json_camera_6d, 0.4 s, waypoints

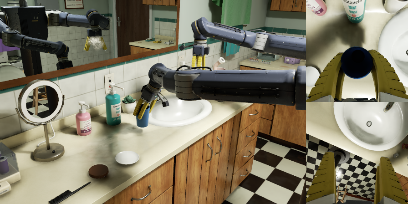R 239 -151 1461, -1 93 37, 37 -34 87, 110. L -55 56 1377, -36 77 53, 51 -31 80, 60. Camera 668, 1 -93 -37
{"right": {"position": [0.239, -0.151, 1.461], "rotation": [-0.930, -0.146, 0.338, 0.368, -0.341, 0.865], "gripper": 0.110}, "left": {"position": [-0.055, 0.056, 1.377], "rotation": [-0.777, -0.563, 0.281, 0.514, -0.308, 0.801], "gripper": 0.060}}

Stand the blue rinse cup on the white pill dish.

{"right": {"position": [0.239, -0.151, 1.460], "rotation": [-0.930, -0.145, 0.338, 0.368, -0.341, 0.865], "gripper": 0.110}, "left": {"position": [-0.074, 0.067, 1.284], "rotation": [-0.780, -0.558, 0.284, 0.515, -0.314, 0.798], "gripper": 0.040}}
